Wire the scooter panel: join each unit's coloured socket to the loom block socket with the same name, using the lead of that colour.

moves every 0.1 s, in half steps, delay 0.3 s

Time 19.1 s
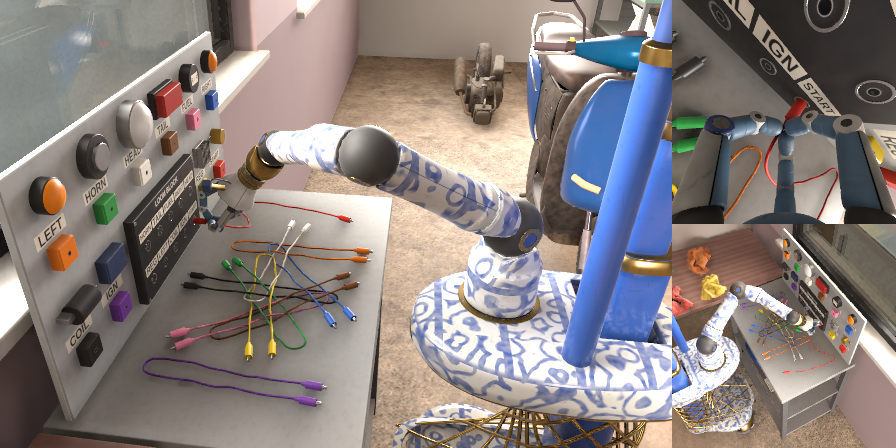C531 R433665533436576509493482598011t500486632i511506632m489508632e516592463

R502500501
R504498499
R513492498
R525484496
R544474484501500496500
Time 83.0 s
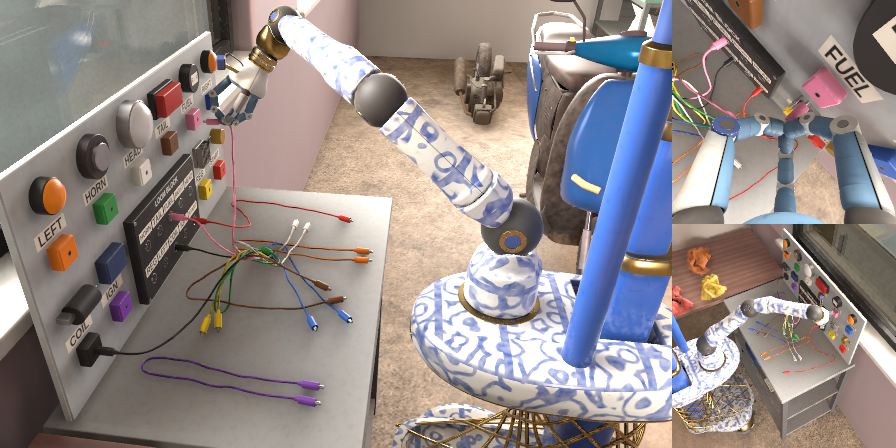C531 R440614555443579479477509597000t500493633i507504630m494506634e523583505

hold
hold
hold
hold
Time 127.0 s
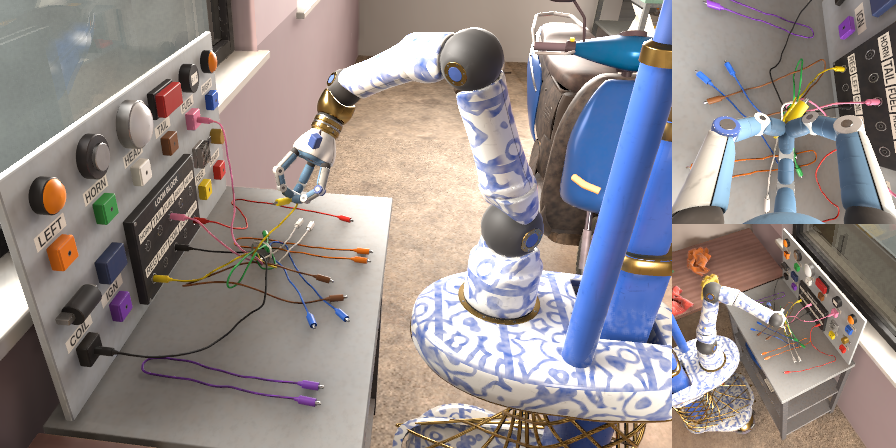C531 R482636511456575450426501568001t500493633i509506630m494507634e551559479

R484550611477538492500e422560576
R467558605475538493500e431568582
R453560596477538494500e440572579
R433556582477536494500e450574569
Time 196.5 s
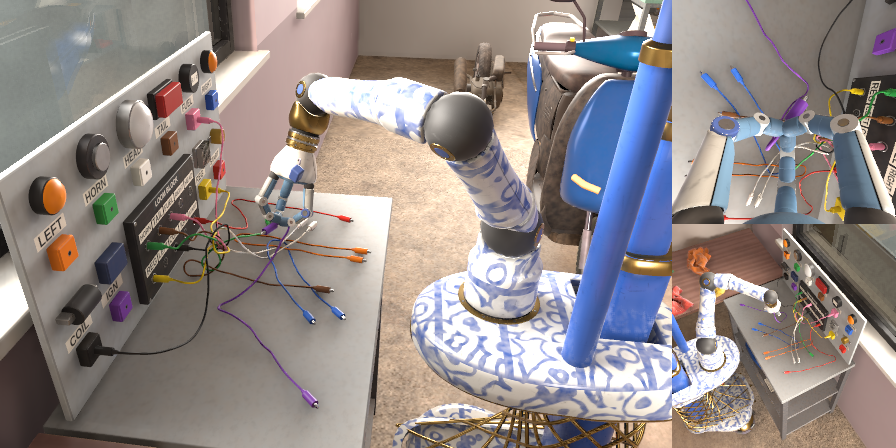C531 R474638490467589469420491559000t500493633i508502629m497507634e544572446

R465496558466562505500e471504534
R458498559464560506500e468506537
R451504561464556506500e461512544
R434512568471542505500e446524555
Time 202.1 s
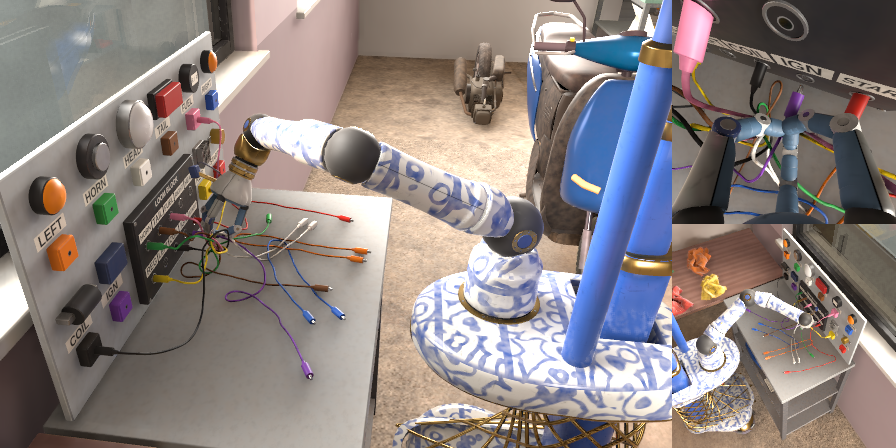C531 R435665518456581462523551583000t500494633i509501630m502508634e509598477

R491500501499500504500
R490500499500506513500
R488502498503512522500t500513490i486497490m514483483
R485502499503514527500t500514489i485496489m515483481
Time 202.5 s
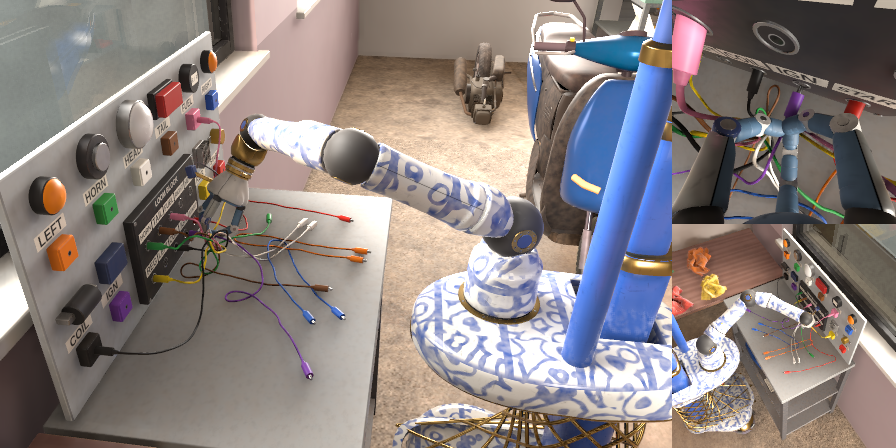C531 R433665519455581463524551583000t500494633i509501630m502508634e509599478

R481504500503514527500t500515488i483495487m517482479e508492471
R479502499503512522500
R475502498503508516500
R473502499t500513490i486496490m514483483
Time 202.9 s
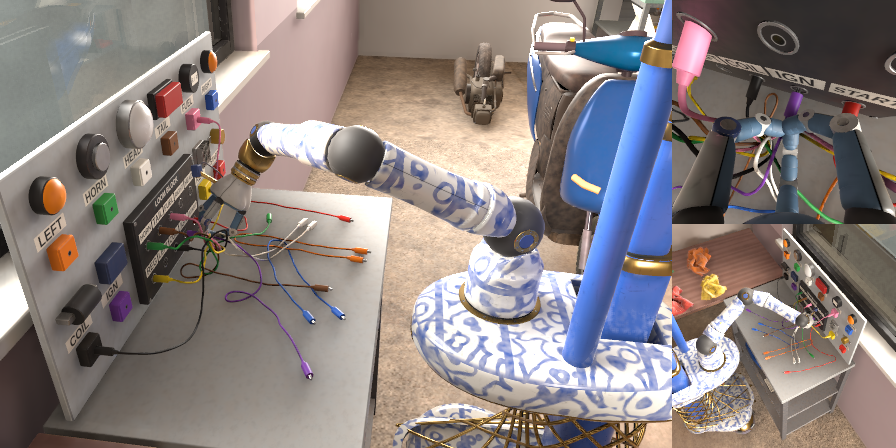C531 R432665519441574468523553582000t500494633i509501630m502508633e511596473

R475504500t500510493i489498493m511484487
R475502500501500503500t500508495i492500496m508486491
R477502500t500505498i496501499m505488495
R485500499t500504498i497502500m504489496
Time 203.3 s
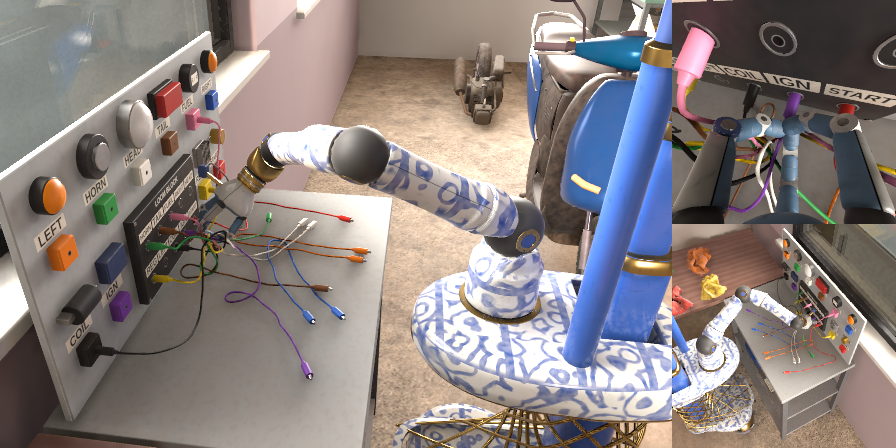C531 R431665519433569472522554581000t500495632i509501630m501508633e512595471

R494500500499500502500
R499502497
R503502499
hold
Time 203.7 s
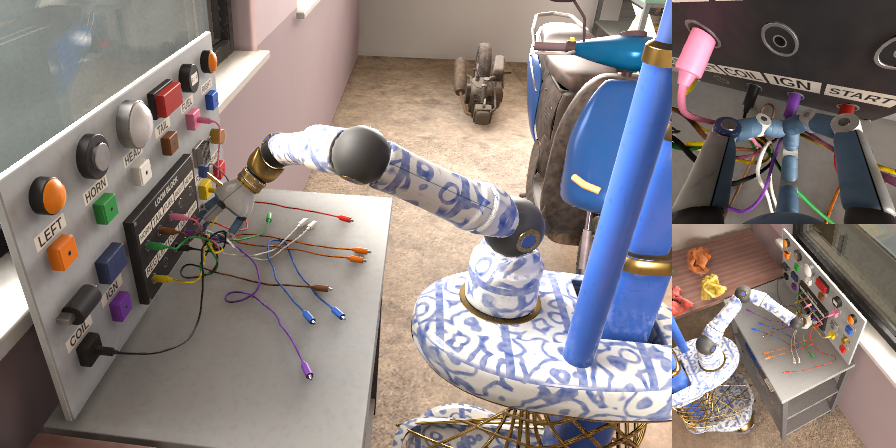C531 R431665519433569473522553582000t500495632i510502630m501508633e512595470

R501502498
hold
hold
Rt500503497i497502499m504494495
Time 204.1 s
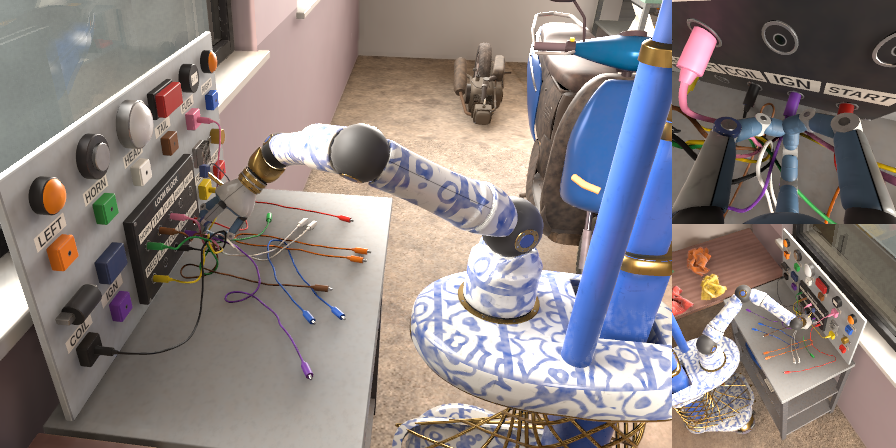C531 R431665519433569473522554582000t500494633i510501630m502508634e512594470

Rt500498498i500503500m497498497
Rt500493499i503505502m490502498
R503500499t500491500i504505503m488503500
Ri503506503m488503501
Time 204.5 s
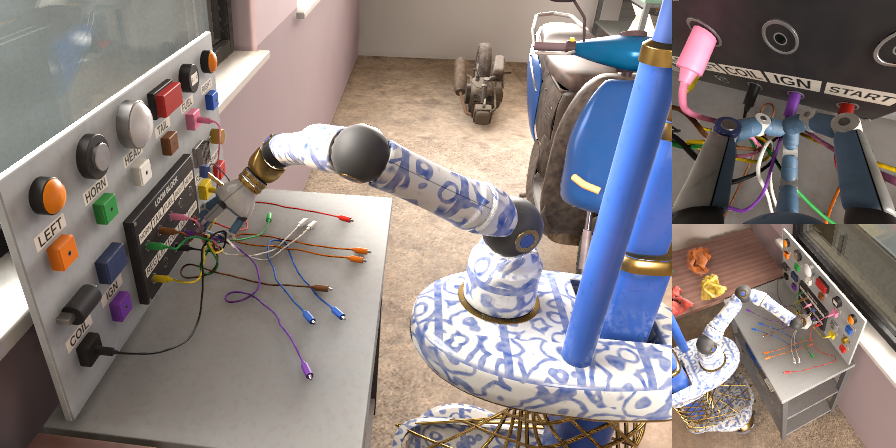C531 R431665519433569473522554582000t500494633i510501630m502508634e512594470

Ri502505501m486498502
Ri501504501m487496502
Rm488496502
Rm491496503
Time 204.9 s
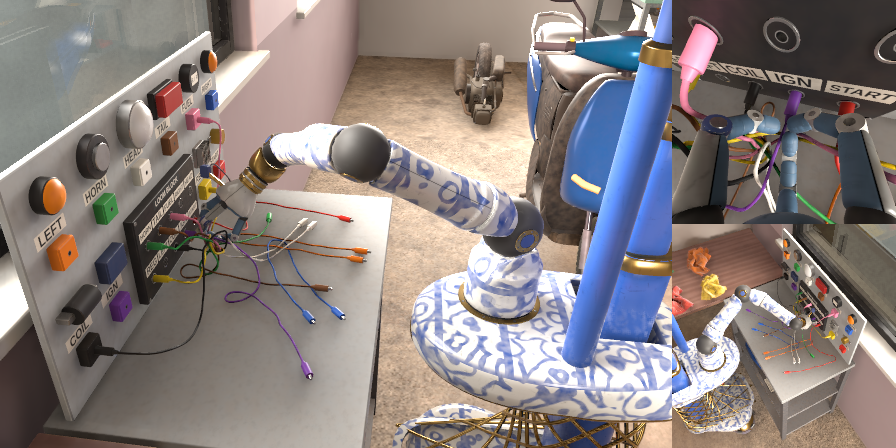C531 R431665519433569473522554582013t500485633i514507633m492511631e513594470

R499500496
R506496496i499499500
R517488493m496498503
R536474487499504496500i499498499m498499502e522476474
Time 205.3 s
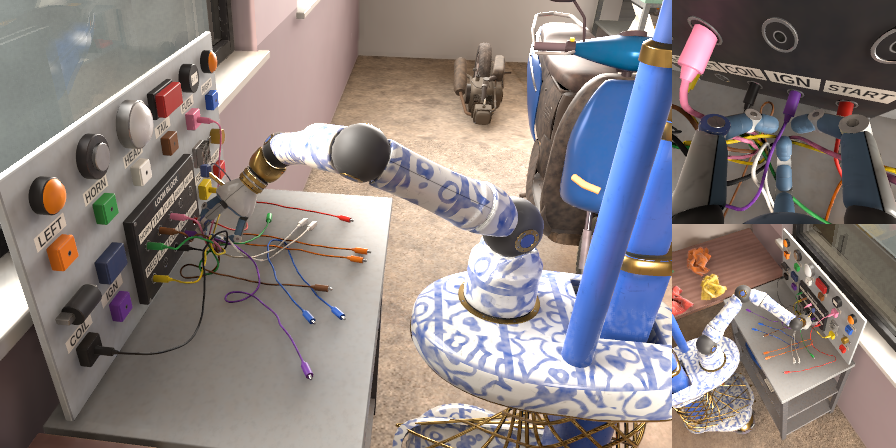C531 R431665519433569473522554582018t500484633i514510633m484507631e513594470

R559458483501512485500e538460454
R575446480503524473500m501499500e554450436
R586440479506536460500m502499500e563456423
R589442487508544452500m505501499e558476419
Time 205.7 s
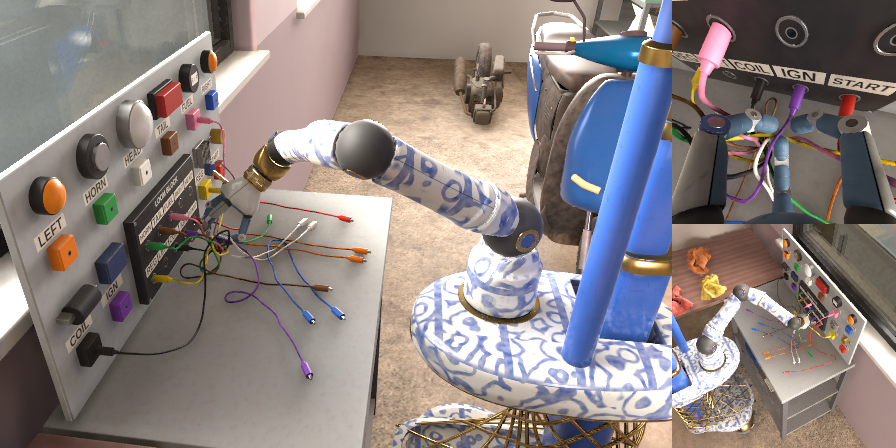C531 R437661517434570474525553581018t500484633i513508633m481507634e517589465

R591444496512548453500e544498424
R591452513516552455500m504501499e523518434
R591464532518554455500e500534451
R581484552521554459500e475548474
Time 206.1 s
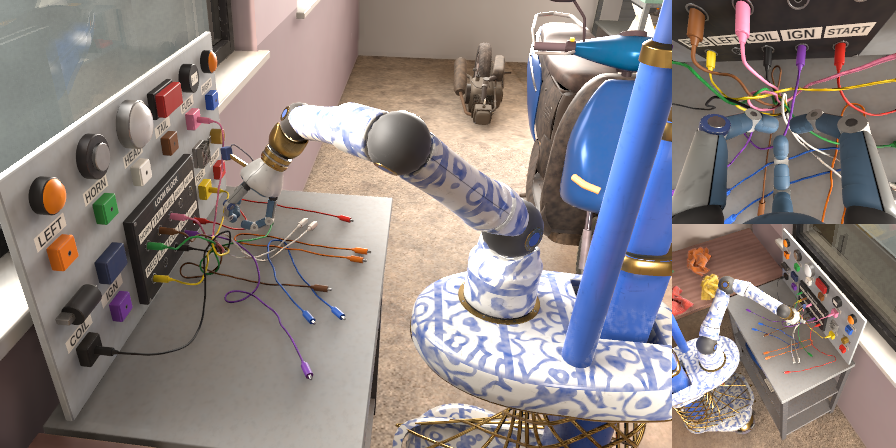C531 R456650514452587493558538572016t500484633i513508633m484507634e530582448

R572504572525554460500e454564492
R559524580528554463500e439578506
R547542584531554466500e431594514
R535558582534550470500e433604521
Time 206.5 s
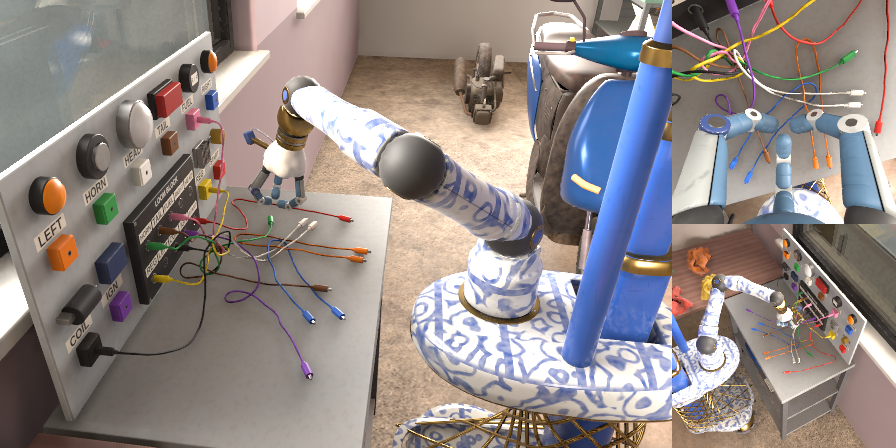C531 R473644521478596515586512550015t500484633i513508633m487507633e529588442

R526572577533546473500e440612525
R516580563528534482500e453602526
R507580545516518491500e469576521
R501564526506506496500
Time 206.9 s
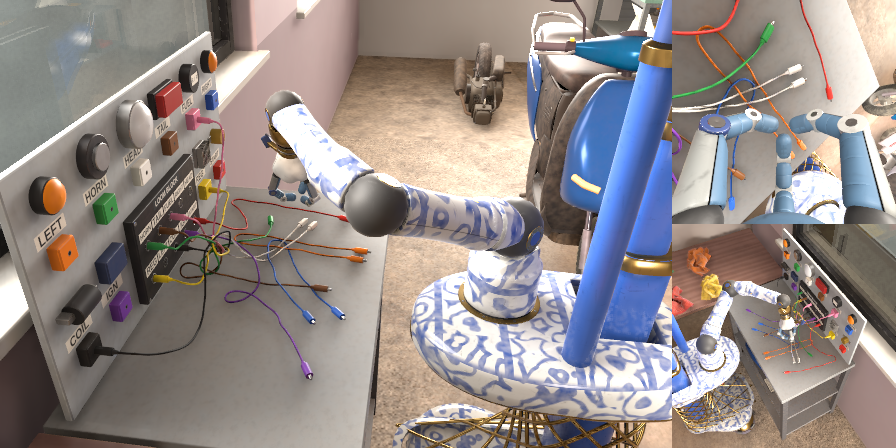C531 R484652538511592537598483513015t500484633i513508633m487507633e516606444

R498544512
R499524504
hold
R498502499
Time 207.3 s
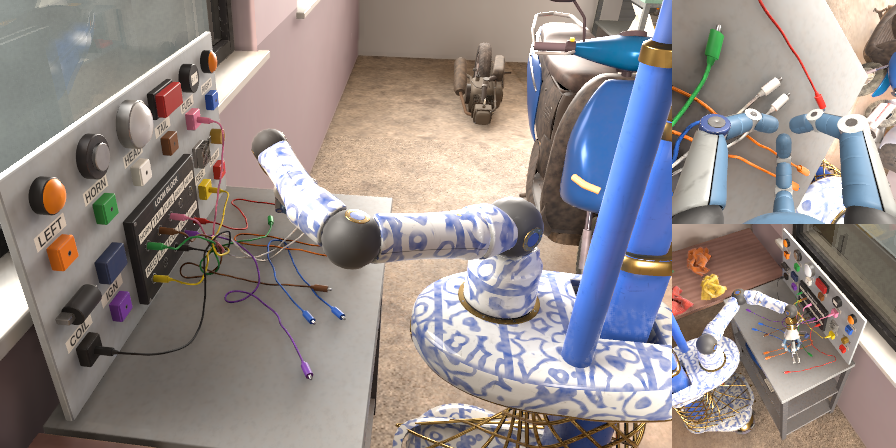C531 R487669549527585545596473494015t500484633i513508633m487507633e508624449

hold
R500500500
hold
hold
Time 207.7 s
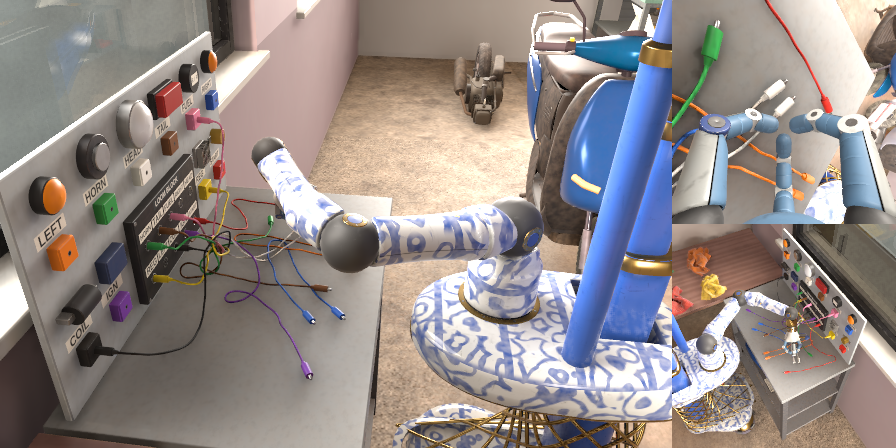C531 R487671549527585545596473494015t500484633i513508633m487507633e508624449

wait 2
R507516505502502501500
R511534510502504501500
R513544511
R511542510500502500500
R507536505
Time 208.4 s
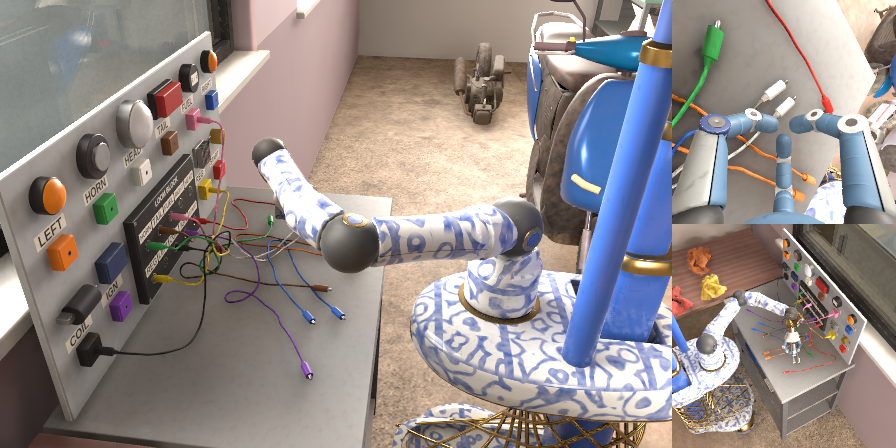C531 R487674550527585546596473493015t500484633i513508633m487507633e508626449

R501526503t500503500i498499500m503498500
R502524501t500504500i500500501m505497499
R502526501t500500501i500500501
R502528501t500499500i501500501m504497500
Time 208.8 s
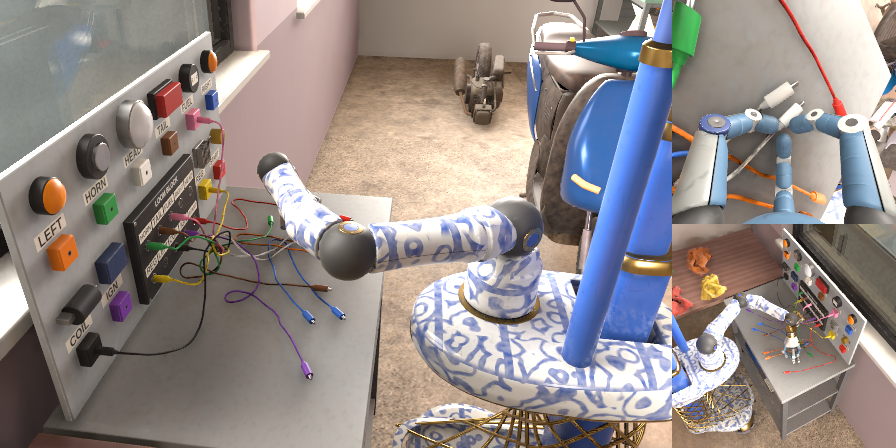C531 R489680551527585546596474492015t500485632i514508632m487507633e507628449

R504528501499500497500m503497500
Ri502500502m503497501
Rm503497500
Rm499499500
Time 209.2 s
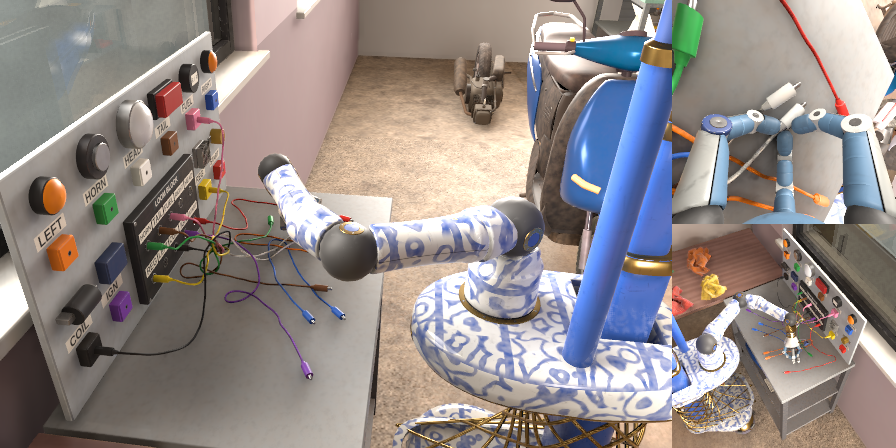C531 R489681551526585546597475492011t500487631i515509631m493506632e508628449

R502524501t500502500i497498500m503496497
R502518501e496518505
R502508501
R504500501
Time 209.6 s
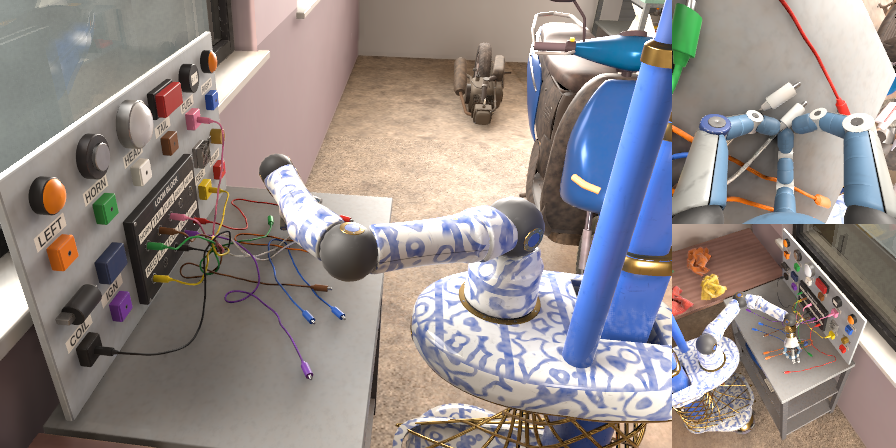C531 R489681551525585546597476491010t500487631i516509630m495505632e508628449

R504490501
R502480501t500503499i498499500
R500472500t500504499i498499499m505496496
R500468500t500504498i497499498
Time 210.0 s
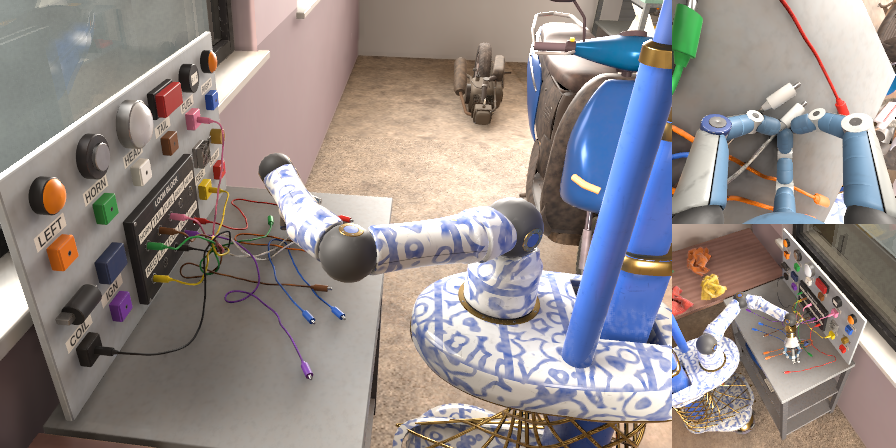C531 R489681551526585546596475492008t500487631i514508630m495504632e508628449

R500470500t500505498i496498499m506495495
R500482500i496498499m507494494
R502492501t500506497i496498499m508493493
Rt500507496i496498498m509492492
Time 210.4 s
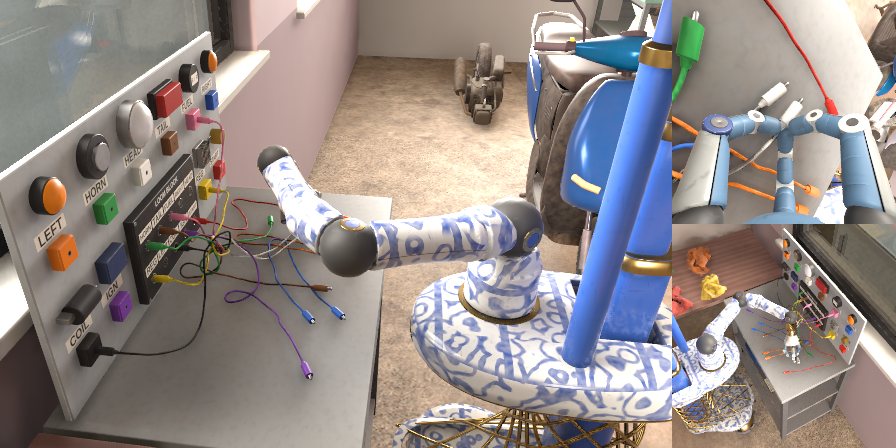C531 R489675552527585546596474492006t500488632i512507629m495505633e508625450

R500500500m510492491
Rt500508496i495497497m511491491
R500498500t500508495m512490489
R501486498
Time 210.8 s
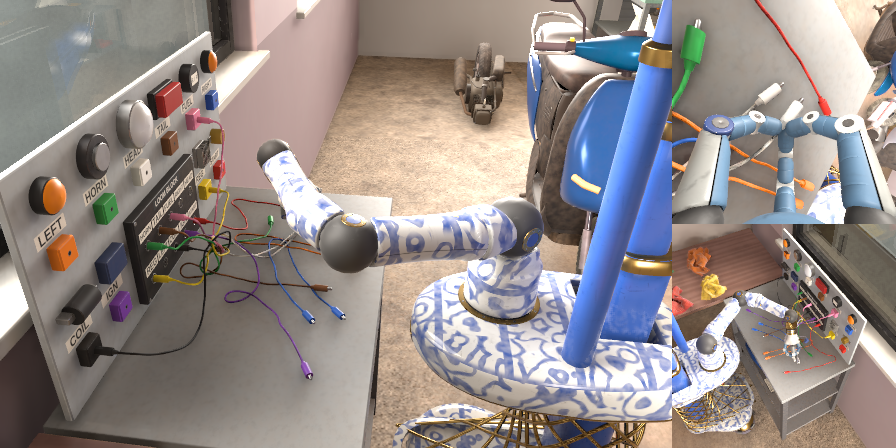C531 R489673552527585546596474492003t500489632i509505629m496505633e508625450

R499472496497498501500t500509495i494497496
R494456487493482502500e512462489
R488442481488464504500e521442482
R481440474485448507500
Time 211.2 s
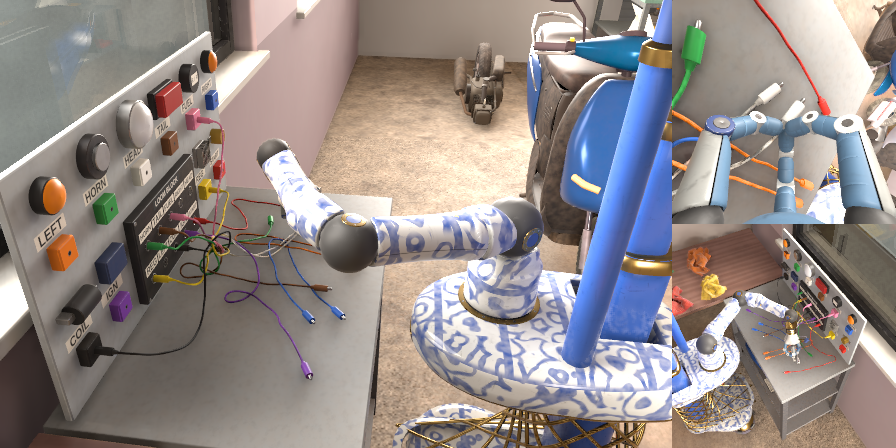C531 R489671551527585546596474492003t500489632i509505629m496505633e508623450

R474446472484436509500t500510494i492496495m514488487
R468452470486430510500t500511492i490495493m515487485
R465456468490430511500t500512491i489494491m517486483e551412493
R460460469493430514500t500512491e551420499
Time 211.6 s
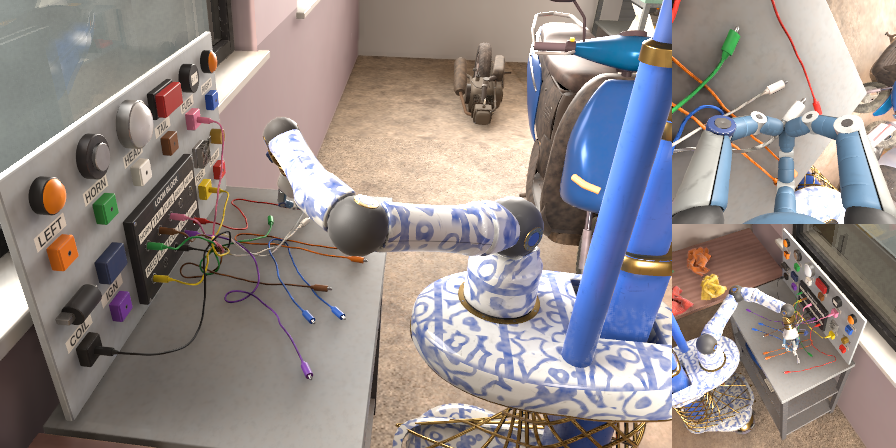C531 R485660547510590543595478523002t500490632i509505629m496506634e515607445

R458464470498430516500i488496492
R452468473505430517500m517487484
R450472474509430518500t500512491
R447476475512430519500e546436531
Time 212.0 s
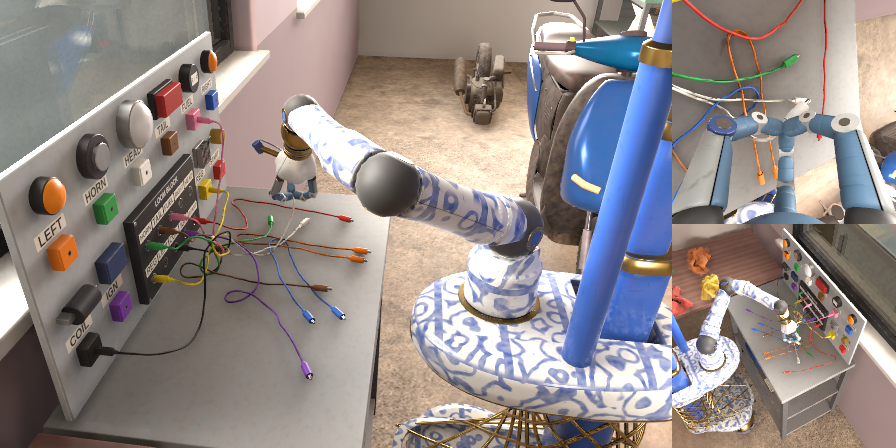C531 R476651540480592535572489569000t500491633i508501628m497505633e526589445

R444480478515430522500t500513491e541442540
R443484482517436523500e532450547
R445488487519442524500e520462552
R440492489520452522500i488497492m518485483
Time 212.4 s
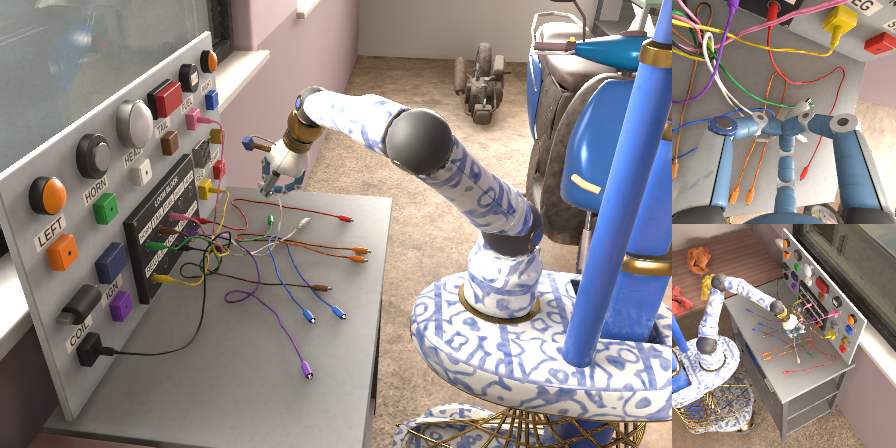C531 R466646534456586525536491593000t500491633i508501629m497506634e534578449

R436496494517462519500
R434504500509478510500
R438508508
R449512512
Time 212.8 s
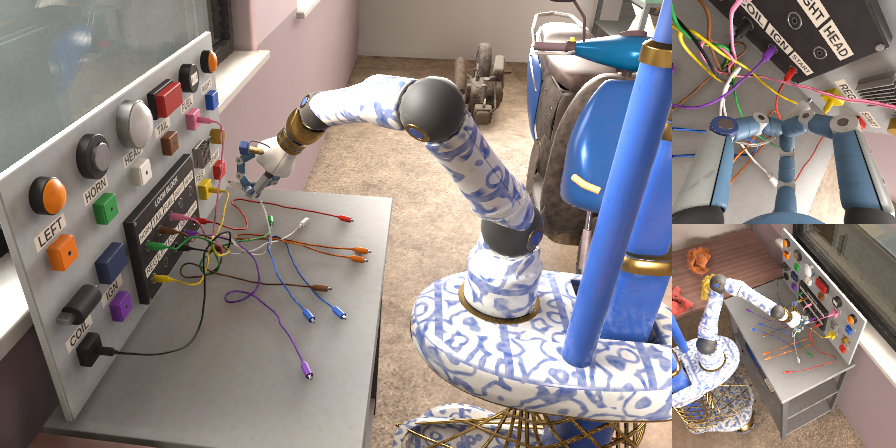C531 R451643530433574512494478597000t500492633i508501629m497506634e537570460

R467514514
R481512512e476520507
R488508509
R494504504
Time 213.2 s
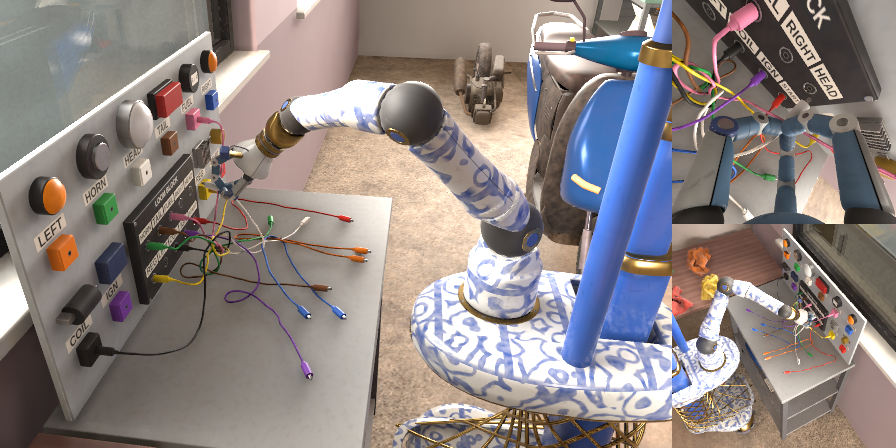C531 R440644532431572510488476596000t500492634i508501630m497506634e530575463

Rt500510492i492499495m514487487
Rm514488487
hold
hold
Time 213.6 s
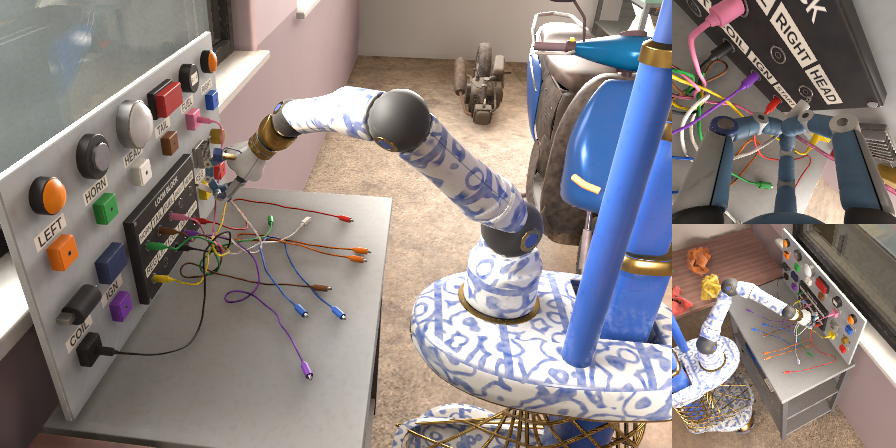C531 R437646533431571510489476596000t500492634i508501630m497506634e527578464

hold
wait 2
R500498500498500493500
R500498500498500482500
R499498497494500468500
